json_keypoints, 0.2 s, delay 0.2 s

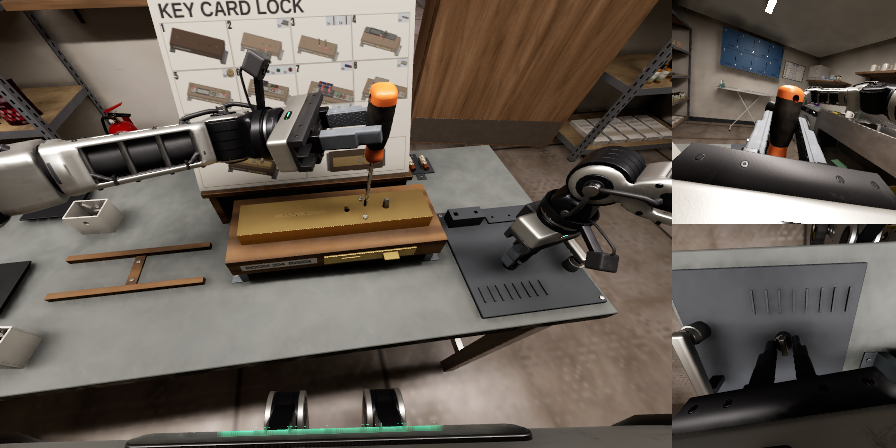R 360 -352 27, 0 0 -100, -29 96 0, 22. L 408 -55 282, -20 -96 21, -98 20 -2, 33. Base. Head -1 53. Camera 114 -2 468, 60 -1 -80, -2 -100 0
{"right": {"points": [360.1, -352.0, 147.2, 366.0, -372.6, 27.2, 353.5, -332.0, 27.2]}, "left": {"points": [431.5, 60.3, 257.2, 382.1, -49.4, 282.1, 434.1, -59.8, 282.9]}, "base": [0.0, 0.0, 0.000], "head": [-0.022, 0.922]}

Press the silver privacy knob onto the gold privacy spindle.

{"right": {"points": [360.1, -352.2, 146.5, 362.8, -362.2, 26.6, 356.9, -342.7, 26.5]}, "left": {"points": [410.9, 63.7, 256.6, 399.9, -55.0, 282.5, 443.1, -50.9, 283.2]}, "base": [-0.2, 0.0, 0.000]}
